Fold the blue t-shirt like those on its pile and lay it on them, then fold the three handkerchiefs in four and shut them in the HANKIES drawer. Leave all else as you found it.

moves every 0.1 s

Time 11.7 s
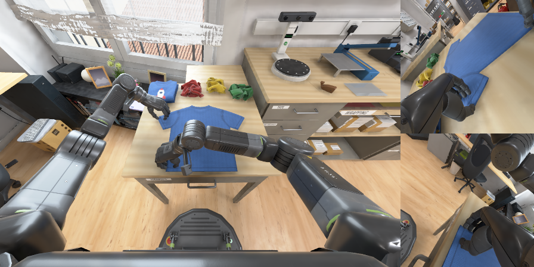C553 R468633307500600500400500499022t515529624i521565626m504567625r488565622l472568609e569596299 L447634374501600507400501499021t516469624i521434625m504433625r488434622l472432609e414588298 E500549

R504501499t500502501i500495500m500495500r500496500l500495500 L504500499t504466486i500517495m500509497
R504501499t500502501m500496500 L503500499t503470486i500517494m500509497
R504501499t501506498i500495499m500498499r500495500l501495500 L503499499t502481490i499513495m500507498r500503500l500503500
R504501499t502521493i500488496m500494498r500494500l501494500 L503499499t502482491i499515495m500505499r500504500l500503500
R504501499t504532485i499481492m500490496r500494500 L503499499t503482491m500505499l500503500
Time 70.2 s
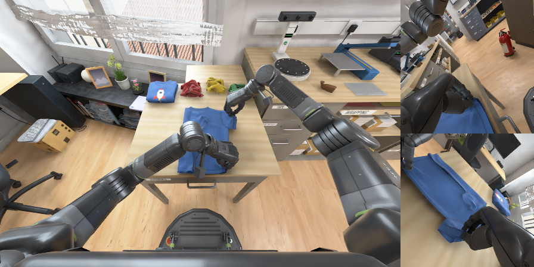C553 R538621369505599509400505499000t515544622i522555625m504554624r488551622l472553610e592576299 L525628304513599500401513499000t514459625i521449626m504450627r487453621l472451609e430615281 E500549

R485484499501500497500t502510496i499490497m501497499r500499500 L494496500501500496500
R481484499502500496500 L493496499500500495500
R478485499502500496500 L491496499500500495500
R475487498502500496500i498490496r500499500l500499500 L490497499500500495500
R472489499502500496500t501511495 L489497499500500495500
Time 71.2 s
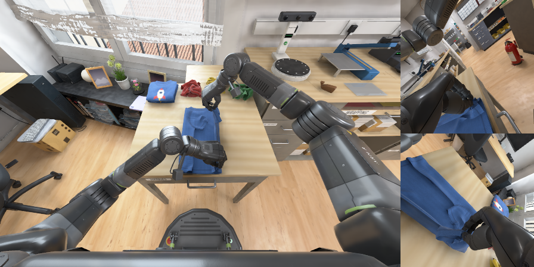C553 R512612370520597515402521499000t515543622i521555625m505554625r488549622l473551610e576569308 L516626304531595501405531499000t514459625i521449626m504450627r487453621l472451609e417618271 E500549

R472508499502500496500 L490502499500500495500
R475511498502499496500 L491502499500500495500
R479512498502499496500t502511496 L493503499500500495500
R483512499502500497500 L494503499500500495500
R487512499502500497500 L495503499500500496500
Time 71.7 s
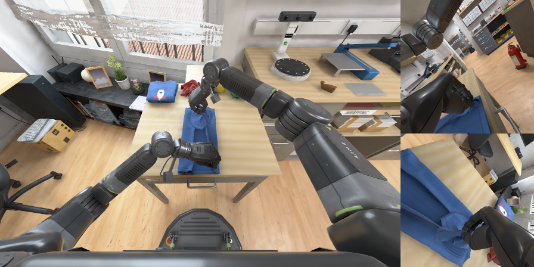C553 R500618370527595518404528499000t515543622i521555625m505554625r488549622l473551610e565569310 L512628304540592500408540499000t514459625i521449626m504450627r487453621l472451609e411619265 E500549

R489513498502499497500 L497503499500500497500
R493512499501500497500 L498503499500500497500
R495511499501500498500 L498502500500500497500
R497509499501500498500 L498502500500500497500
R497508499 L499502499500500498500
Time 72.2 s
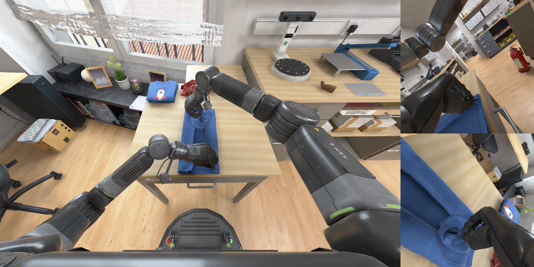C553 R497625369532593520405532499000t515543622i521555626m505554625r488549622l473551610e560571310 L511629304545589500411545499000t514459625i521449626m504450627r487453621l472451609e409620262 E500549

R498507499501499499500 L500501499500500498500
R500506499501499498500 L501501499
R501503499
hold
L500499499
hold
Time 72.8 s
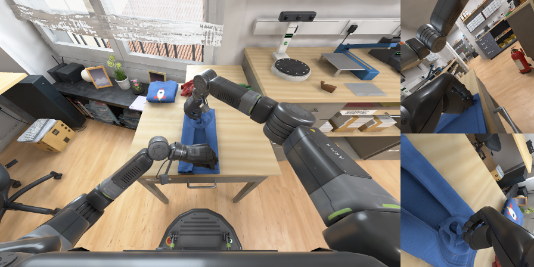C553 R496628370533592521406535499000t515543622i521555626m505554625r488549622l473551610e559572310 L511630304547588500412547499000t514459625i521449626m504450627r487453621l472451609e409620261 E500549

hold
hold
R501499499 L502500499
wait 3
R499500499 L499499499
R498500499 L498500499
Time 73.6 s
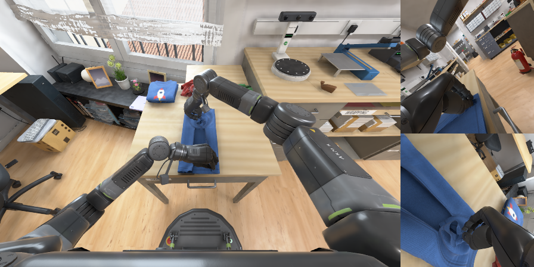C553 R496628370533592521406534499000t515543622i521555626m505554625r488549622l473551610e559572310 L511630304547588500412547499000t514459625i521449626m504450627r487453621l472451609e409620261 E500549

R497500499 L497501499
R497500499 L497500499m501509495
R497499499500500501500t502507498i500493497m500498499r500502500l500502500 L497500499500500501500t503482492i499509496m500505496r500497501l500498500
R497499499500500503500t501498501i500499499m500502500r500506500l500505500 L497499499500500503500t502491497i499504498m500501498r500496501l500496500
R497498499500500503500t500491502i500504500m499505501r500508500l500507500 L498499499500500505500t501504499i500493500m500492499r500489501l500491500
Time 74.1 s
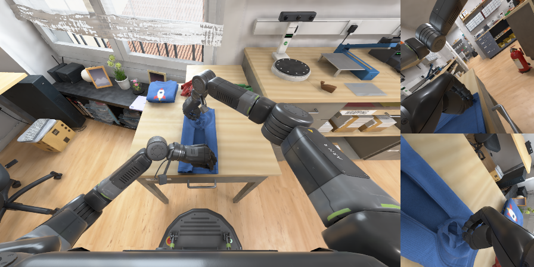C553 R494628369532592521406533499000t515543623i521556626m504555625r488551622l473553609e558573310 L509631304545589500411545499000t514459625i521448626m504449626r487451622l472449609e408619261 E500549

R498498499500500503500i499503500m499504500r500508500l499507500 L498499500500500505500t501500500i500498500m501497499r500495500l500495500
R497498499500500503500t500488501i500507500m500506500r500508500l500508500 L498498500500500504500t501507500i500493499m501492499r500492499l500493500
R498498499500500503500t500496501i500502500m500502500r500504500l500505500 L497498499500500504500t501504500i500497499m500497500r500497500
R497497499501500503500t500494500i500506500m500506500r500506500l500507500 L498498499500500505500t500508500i500493500m500493500r500492500l501493500
R498497499501500503500t500498500i500502500m500503500r500503500l500504500 L498498499500500505500t500503500i500498500m500498500r500497500l500496500
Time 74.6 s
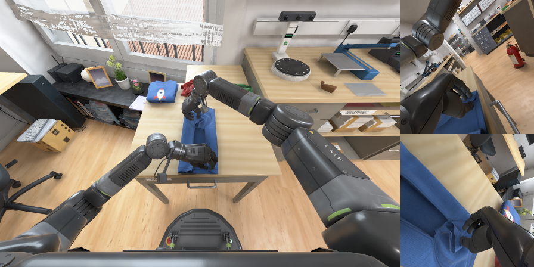C553 R492628369527594521404528499015t515532625i521561625m504561625r488562622l472563610e559574310 L507631304537593500407537499009t515465624i521441625m504441625r487441622l472440609e408618263 E500549

R498498499500500503500t500495500i500506500m500506500r500506500l500506500 L498497499501500504500t500507500i500494500m500494500r500493500l500492500
R498497500t500499500i500502500m500501500r500502500l500502500 L498497499500500504500t500502500i500498500m500498500r500498500l500497500
R497497499500500502500t500494500i500506500m500506500r500506500l500506500 L498497499500500505500t500507500i500492500m500493500r500493500l500492500
R497496499500500503500t500498500i500502500m500502500r500502500l500502500 L498497499500500505500t500502500i500497500m500498500r500498500l500498500
R498496499500501503500t500493500i500506500m500506500r500506500l500506500 L498497499500500504500t500507500i500493500m500493500r500493500l500493500
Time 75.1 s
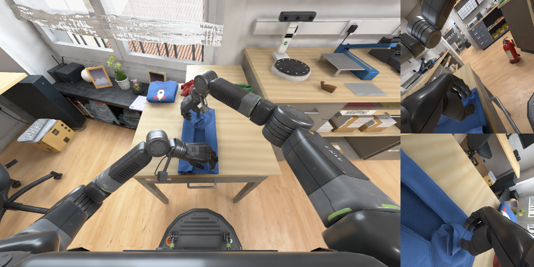C553 R491627369523595521403523499027t515526624i521568625m504568625r488569622l472571610e559574309 L506630304530596500404530499024t515472624i521433625m504434625r487433622l472431609e408616267 E500549

R499496499500500503500m500504500 L498497499500500504500t500506500i500494500m500494500r500494500l500494500
R499498499500500502500 Lt500506500
R500499499
hold
hold
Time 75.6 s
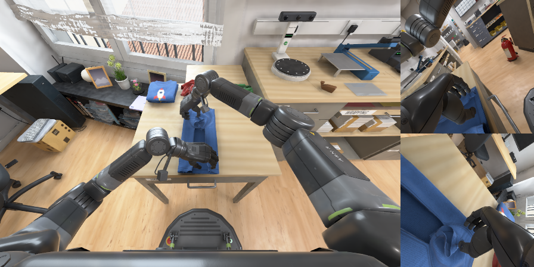C553 R490626369520596521402521499036t515521624i521572625m504572625r488573622l472574610e559575309 L505629304526597500403526499035t515478624i521428625m504428625r487428622l472425609e408615268 E500549

hold
hold
hold
R501493499499500500500t501502500r500499500l500499500 L500490499500500504500
R501488499498500500500t500504500i500497500m500497500r500497500l500498500 L499481499500499507500
R501484498497501500500t501504500i500499500m500499500r500496500l500496500 L496476500500495507500
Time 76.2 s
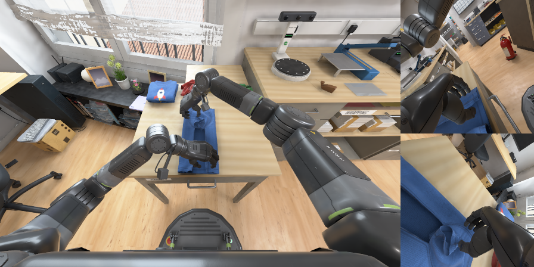C553 R490624369520596519402521499034t515523624i521572625m504572625r488572622l472574610e559574310 L504626304522598500402522499036t515478624i521428625m504428625r487427622l472425609e409614272 E500549

R502484497496501500500t501508499i500496500m500498500r500495500l500495500 L490477500499491506500
R504488496496501500500t500504500i500496500m500496500r500496500 L483479501499488505500
R507494496496501500500t500504500i500495500m500495500r500495500l500495500e503494501 L478481502499485503500
R515498494496501500500t499502500i500495500m500495500r500496500l500496500 L473484503500485503500
R523499493497501500500t500503500i500495500m500495500r500495500l500494500 L468487504500485503500
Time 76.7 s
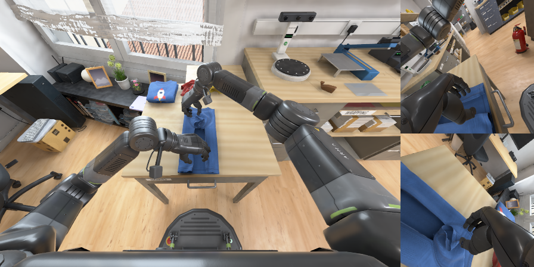C553 R493620367521597512402521499021t515529624i521566625m504566625r488564622l472567610e561571310 L494616306514599503404514476036t515478624i521428625m504428625r487427622l472425609e403609273 E500549

R528502491497501500500t500503500i500495500m500495500r500496500 L465490504499486502500
R530503491497500500500t500503500i500495500m500495500r500495500l500495500 L464492505499487502500e475491483
R529508492496500500500t500504500i500495500m500495500 L463494505499488503500
R525514493496501500500t500504500i500496500m500495500r500497500l500497500 L464496505499489503500
R518518494496501500500t500504500m500497500 L469497504500491502500
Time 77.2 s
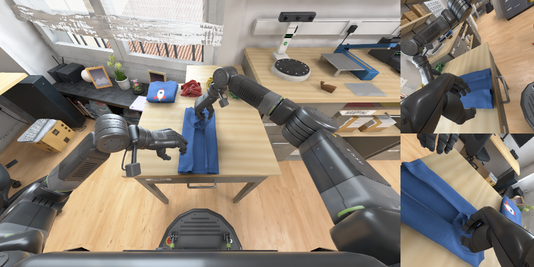C553 R508624363521598506402521499009t515534624i521558626m504559625r488558622l472560610e573575307 L475612309509600504412510454036t515478624i521428625m504428625r487427622l472425609e389603264 E500549

R511517496t500503499i500497499 L477498503500494501500
R505510498t500501500i500499500 L488499502
hold
hold
L501499499
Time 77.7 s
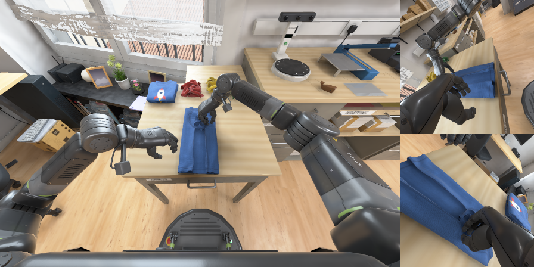C553 R510629362521598504402521499005t515536624i521556626m504557625r488558622l472559610e575577306 L468612310508600504414509450036t515478624i521428625m504428625r487427622l472425609e385601260 E500549

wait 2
R497499499
R494499499
R489499500
R486499500
R484499499
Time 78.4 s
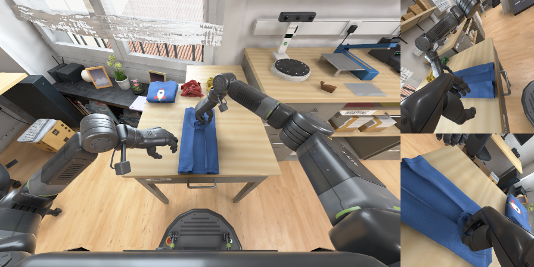C553 R506629363521598504402521499005t515536624i521556626m504557625r488558622l472559610e571577307 L468612310508600504414509450036t515478624i521428625m504428625r487427622l472425609e385600260 E500549

R485499498
R485499499
R486499499500500500500
R486499499e488496503
R485499499
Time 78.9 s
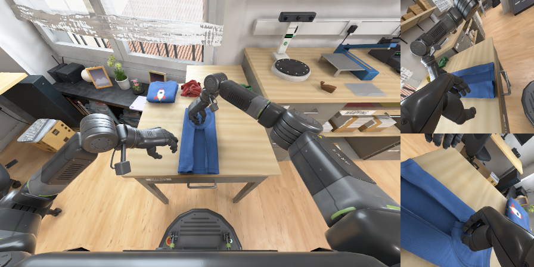C553 R498629362521598504402521499005t515536624i521556626m504557625r488558622l472559610e565576308 L468612310508600504414509450036t515478624i521428625m504428625r487427622l472425609e385600260 E500549

R485500499
R485500499
R485500500
R485499500
R486499500
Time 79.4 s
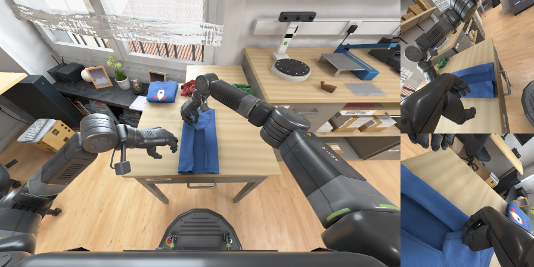C553 R489630363521598504402521499005t515536624i521556626m504557625r488558622l472559610e557576309 L468612310508600504414509450036t515478624i521428625m504428625r487427622l472425609e385600260 E500549

R486499500
R487496500500500501500
R489492499500500502500
R493488499500500502500
R496486499500500502500
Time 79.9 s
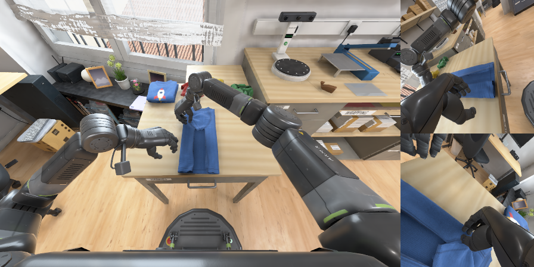C553 R483627363519598503402519499005t515536624i521556626m504557625r488558622l472559610e552574310 L469612310508600504414509450036t515478624i521428625m504428625r487427622l472425609e385601260 E500549

R498486499
R500489499500500501500
hold
R501497499
hold
hold
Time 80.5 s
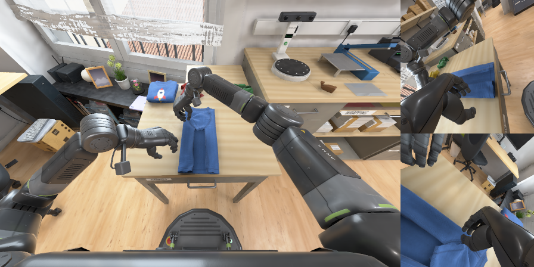C553 R482623363518598503402518499005t515536624i521556626m504557625r488558622l472559610e552573310 L469612310508600504414509450036t515478624i521428625m504428625r487427622l472425609e385601260 E500549

B496500500
B483501501
B469502502
B462503503
B468502502
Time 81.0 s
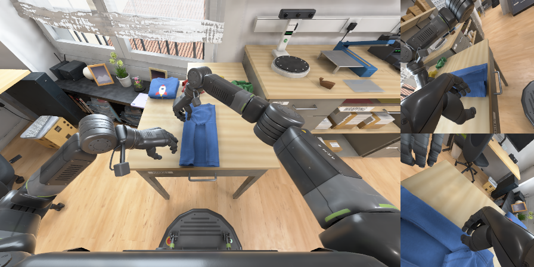C554 R482623362518598503402518499005t515536624i521556626m504557625r488558622l472559610e552573309 L468612309508600504414509450036t515478624i521428625m504428625r487427622l472425609e384600259 E500549

B482501501
hold
hold
hold
hold
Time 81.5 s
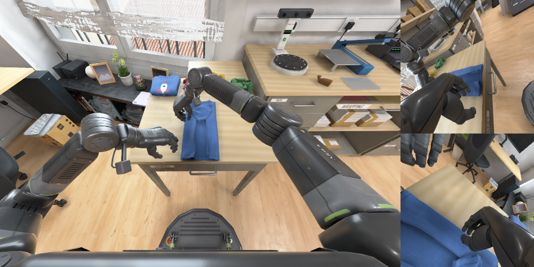C554 R482624362518598503402518499005t515536624i521556626m504557625r488558622l472559610e552573309 L469612309508600504414509450036t515478624i521428625m504428625r487427622l472425609e385600259 E500549

hold
hold
hold
hold
hold
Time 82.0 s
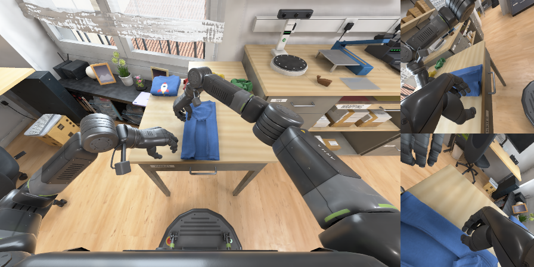C553 R482623363518598503402518499005t515536624i521556626m504557625r488558622l472559610e552573310 L468612310508600504414509450036t515478624i521428625m504428625r487427622l472425609e385601260 E500549

hold
R504496498500503502500t500499500i500502500m500501500r500501500l501501500 L501499499500498500500
R508493497500507503500t500497500i500503500m500503500r500503500l501503500 L501499501500496499500t500499500i500499500l500501500
R512491496500511505500i500503500 L501500503500494498500t501500500i500501500
R514489495500513507500i500503500l500503500 L501500503501492498500t500499500i500499500
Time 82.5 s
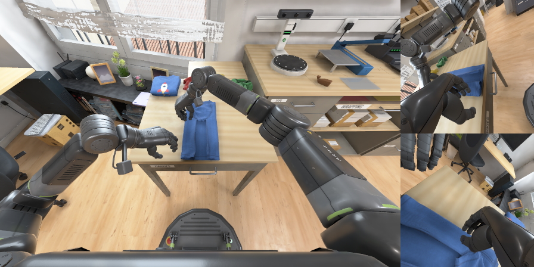C553 R485621362514599502401514508010t515534624i521559626m504559625r488560622l473562610e558574310 L469612311509599505417510445035t515478624i521427625m504428625r487427622l472426609e385601259 E500549

R516489492500514507500t500497500i500503500m500503500r500503500l500503500 L502501503501491498500i500501500m500501500
R516490491500514507500 L502501503500491498500i500501500r500501500
R516492490500514507500t500496500i500504500m500504500r500504500l500504500 L502502503500492498500t500496500i500502500
R517494489500514507500t500498500i500502500m500502500l500502500 L503502503501492498500t500499500
R518496487501514506500t500497500i500503500m500503500r500503500l500503500 L503502503501491498500t500497500m500501500
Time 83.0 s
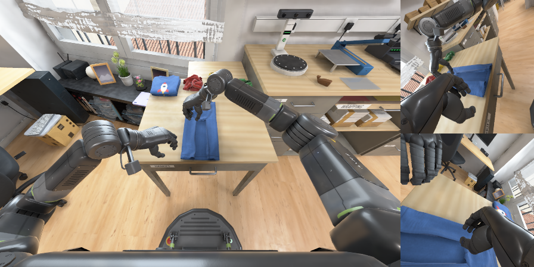C553 R492617358501600500406501533018t515530624i521563625m504564625r488564622l473566610e576579305 L469613313512599507427514433032t515476624i521429625m504429625r487428622l472426609e386604257 E500549

R520497486501515505500i500502500r500502500 L503503502500491498500t500501500i500499500m500499500l500501500
R521497484501515504500t500497500i500503500m500502500r500502500l500502500 L503504502500491498500i500501500m500501500
R522498481501515504500m500502500r500502500l500502500 L504504502500492498500r500501500
R523498479501515504500t500498500i500502500m500502500e533504481 L504504501500492498500i500501500
R523498478501515504500t500498500i500502500m500503500r500502500l500503500 L503504501501492498500
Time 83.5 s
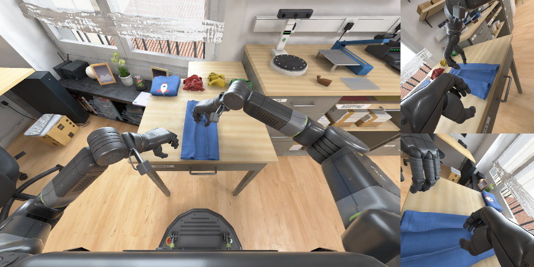C553 R503616349493600504418492557024t515527624i521567625m504567625r488567622l473569610e593583297 L471616315515599509439516422031t515476624i521430625m504430625r487429622l472427609e389608255 E500549

R522498476501515504500t500498500m500502500 L504504501501491498500
R520499475501515504500t500497500i500502500m500502500r500502500 L505505501501491498500
R519499474501515504500t500498500 L506507500501491499500
R517499474501515504500t500498500i500502500m500502500r500502500l500502500 L507508500501492499500
R513499474501515504500 L508508501502492499500
